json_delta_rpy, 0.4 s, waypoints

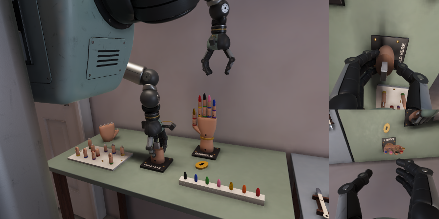R 638 -212 379, 0 0 -100, 0 100 0, 55, tips 0 -37 145, 23 36 146, 0 36 146, -23 36 146. L 455 2 62, 6 -3 -100, -100 1 -6, 36, tips 0 29 143, 23 -18 146, 0 -24 146, -23 -16 146. Base. Camera -251 -394 473, 86 43 -27, 43 -90 -5

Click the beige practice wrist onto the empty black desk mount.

{"right": {"position": {"x": -1.3, "y": 0.0, "z": 0.6}, "thumb": {"thumb_x": 0.0, "thumb_y": -0.5, "thumb_z": 0.0}, "index": {"index_x": 0.0, "index_y": -0.1, "index_z": 0.1}, "middle": {"middle_x": 0.0, "middle_y": -0.1, "middle_z": 0.1}, "ring": {"ring_x": 0.0, "ring_y": -0.1, "ring_z": 0.1}}, "left": {"position": {"x": -0.2, "y": -0.9, "z": 2.5}, "rotation": {"roll": 0.0, "pitch": -0.1, "yaw": 0.1}, "grip": 0.18, "thumb": {"thumb_x": 0.0, "thumb_y": 1.0, "thumb_z": 0.0}, "index": {"index_x": 0.0, "index_y": -1.2, "index_z": 0.1}, "middle": {"middle_x": 0.0, "middle_y": -1.2, "middle_z": 0.1}, "ring": {"ring_x": 0.0, "ring_y": -1.2, "ring_z": 0.1}}, "base": {"forward": -0.1, "left": 0.1, "turn_left": 0.0}}
